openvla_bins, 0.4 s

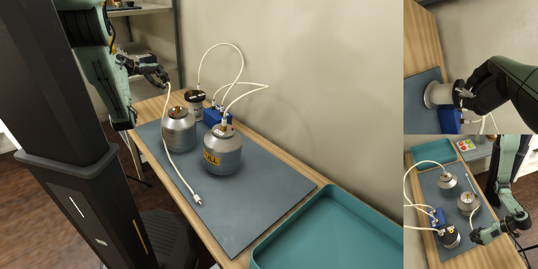R -219 -291 1149, 69 68 25, 49 -69 54, 16, tips 20 38 148, 31 73 150, 8 72 150, -13 51 67. Base. Camera 712, -2 -79 -61

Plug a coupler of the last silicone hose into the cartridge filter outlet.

168 111 126 93 149 88 2 127 128 128 128 129 128 129 129 128 128 128 128 128 128 128
